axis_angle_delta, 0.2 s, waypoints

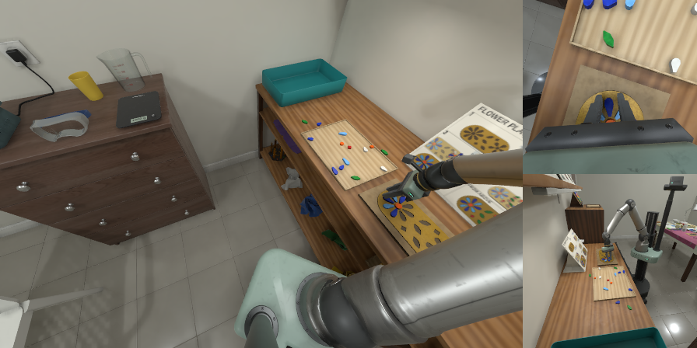R 479 -154 50, 11 27 -96, 93 -38 0, 27. Base. Camera -1 177 640, 52 21 -82, 38 -93 0

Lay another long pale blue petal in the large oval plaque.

position: 2.4 2.7 0.9; rotation: -0.71 0.36 -0.61 3.9
base: 0.0 0.0 0.0
